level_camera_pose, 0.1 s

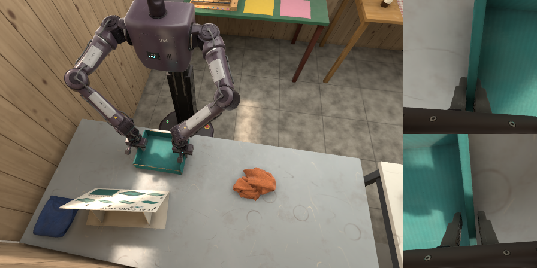R -395 1196 548, -1 100 0, -99 -1 17, 24. L -130 1205 505, 2 100 0, -99 2 17, 9. Base. Camera 1231, -2 88 47, 100 3 0
R401799387499600500401499517024 L467801376502600500401502517009 B500500500

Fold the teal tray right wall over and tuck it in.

R401799387499600501401499517024 L468801376502600499401502517019
